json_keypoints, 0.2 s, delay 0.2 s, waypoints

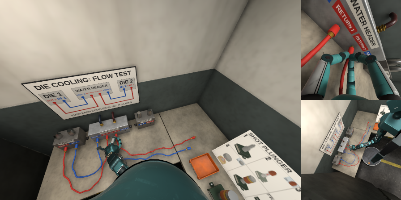R 400 314 53, 91 17 -37, 34 -82 47, 3, tips 0 -13 152, 3 1 147, -11 6 152. Base. Camera 106 7 852, 68 7 -73, 10 -99 0
{"arm": {"points": [291.0, 293.6, 98.4, 396.6, 322.9, 48.2, 404.3, 304.6, 58.7], "thumb": [0.0, -12.9, 151.7], "index": [2.6, 1.5, 147.0], "middle": [-11.1, 6.4, 151.8]}, "base": [0.0, 0.0, 0.000]}

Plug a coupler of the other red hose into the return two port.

{"arm": {"points": [294.5, 294.9, 98.1, 400.6, 323.2, 48.8, 407.4, 306.9, 58.1], "thumb": [0.0, 3.0, 143.7], "index": [-7.4, -4.5, 140.1], "middle": [8.8, -4.5, 138.9]}}
